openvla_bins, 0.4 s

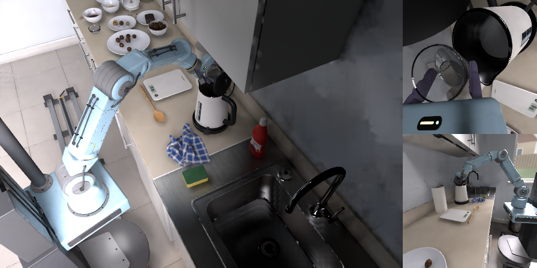R 31 -229 1312, 60 44 67, -68 73 13, 68. Base. Camera 2025, 1 -62 -78

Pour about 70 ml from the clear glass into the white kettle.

128 132 130 162 133 125 205 128 128 128
